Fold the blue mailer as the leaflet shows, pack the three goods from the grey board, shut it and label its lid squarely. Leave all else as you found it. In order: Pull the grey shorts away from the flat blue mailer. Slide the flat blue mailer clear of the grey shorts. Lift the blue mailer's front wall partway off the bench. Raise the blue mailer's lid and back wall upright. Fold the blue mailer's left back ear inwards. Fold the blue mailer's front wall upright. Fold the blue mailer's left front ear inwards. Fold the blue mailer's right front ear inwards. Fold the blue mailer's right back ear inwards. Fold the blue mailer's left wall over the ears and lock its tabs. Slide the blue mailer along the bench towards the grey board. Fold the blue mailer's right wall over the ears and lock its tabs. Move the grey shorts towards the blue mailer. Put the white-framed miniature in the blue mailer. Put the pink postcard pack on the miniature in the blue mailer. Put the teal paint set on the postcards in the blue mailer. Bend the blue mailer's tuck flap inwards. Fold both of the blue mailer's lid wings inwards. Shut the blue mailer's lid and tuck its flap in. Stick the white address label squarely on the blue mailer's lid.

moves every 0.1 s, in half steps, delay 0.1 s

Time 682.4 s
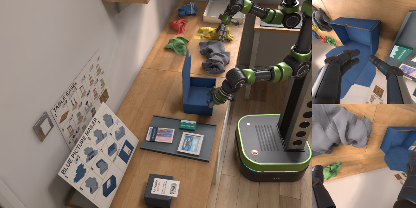C543 R576741649459588475495471404126t500399628i512600630m488601630e678717646 L546755527470571564458550424020t500519646i512482646m488482646e650719535

Rt500499499
R502490500e500492500 L502490500e500492500
R502476500e500476500 L502474500e500476500
R502456500e498460500 L502454500e500460500
R504440501e496450499 L502438500e498450500
R504436501e496448499 L502436500e498446500
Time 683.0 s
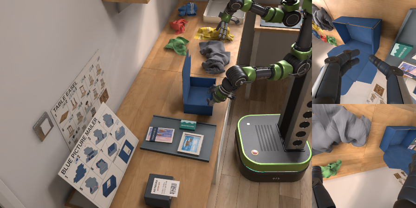C543 R575737649459588475495471404126t500398627i512603629m488602629e678714646 L546750527469571564457550424020t500519646i512482646m488482646e650716535

R502438500e496446499 L502438500e498446500
R502442500e498446500 L502442500e498446500
R502444500e498446500 L502444500e500446500
R502446500e500446500 L502446500e500446500
R502450499e502444500 L502452500e500446500
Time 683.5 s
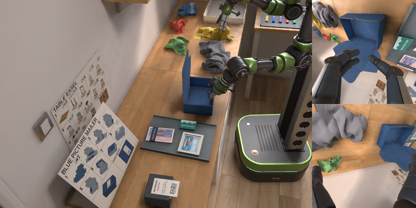C543 R576725649459588475495471404126t500398627i512603629m488602629e678703646 L546739527469571564458550424020t500519646i512482646m488482646e650706535

R502464499e506450499 L502464500e502450500
hold
hold
hold
hold
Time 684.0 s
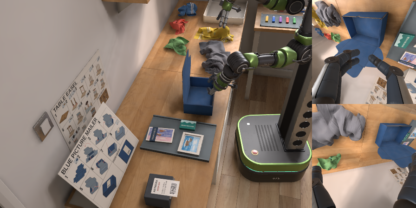C543 R576719649459588475495471404126t500398627i512603629m488602629e678695646 L546733527470571564458550424020t500519646i512482646m488482646e650697535

R502526484507476496500t500508506i500491505m500491505 L523514524508500502500t500507500i500493500m500492500
R502554467516452492500t500513509i500486508m500487508 L544530548517502504500t500516500i500484500m500484500
R501578453524430487500t500512509i500488508m500487509 L561544569523504506500t500518500i500481500m500481500
R502586449526424488500t500510507i500488508m500488508 L564548576527504509500
R501588447528422488500t500512508i500487509m500487509 L565550578527504509500i500493500
R501588447527422490500t500514508i500487508m500487508 L562548575527502507500
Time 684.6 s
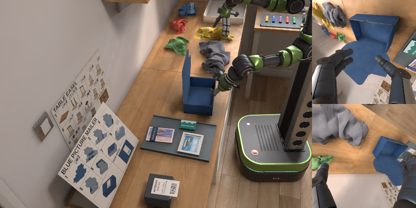C543 R576729642473593474524480405126t500411637i512588638m488588638e679695648 L553738536469563571455556431055t500537646i512465647m488465647e659697539

R499588444527422490500t500513506i500488506m500488506 L545536552519502505500
R501586445527422490500t500507503i500494502m500494502 L526518529
R501586445529422493500t500500501i500497501m500497501
R501586445529422493500t500501501i500498501m500498501
R501588445530422495500
